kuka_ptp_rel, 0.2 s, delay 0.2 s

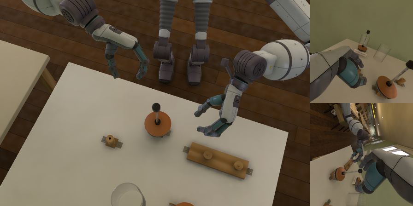R joints 148 72 -91 128 -74 42 136, 644 -160 1098, 62 15 -77, -3 99 16, 60, tips 21 18 153, 33 98 154, 9 98 155. L joints 83 52 -41 127 45 -65 95, 735 95 952, 22 -72 -66, -96 -29 -1, 36, tips 21 -29 153, 30 -86 154, 6 -86 154. Torso joints 292. Base. Camera 1139 17 2011, -40 -8 -92, -11 99 -4

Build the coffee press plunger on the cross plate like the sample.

R: PTP_REL {A1 -1.47, A2 2.14, A3 1.31, A4 1.85, A5 -2.18, A6 -1.39, A7 -0.31}
R: GRIP(60.3)
